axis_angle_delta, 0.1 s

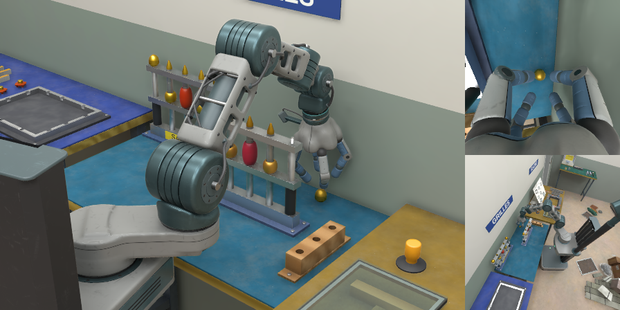R 632 -224 877, 20 -5 -98, 49 -86 14, 47, tips 0 -33 157, 33 0 157, 0 33 157, -33 0 157. Base. Camera -829 -721 1709, 80 40 -45, 45 -90 -1

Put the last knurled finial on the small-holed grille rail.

position: 0.1 0.1 -0.1; rotation: 0.14 -0.52 -0.84 0.1; gripper: 4.6; thumb: 0.0 0.0 0.0; index: 0.0 0.0 0.0; middle: 0.0 -0.1 0.0; ring: 0.0 0.0 0.0
base: 0.0 0.0 0.0
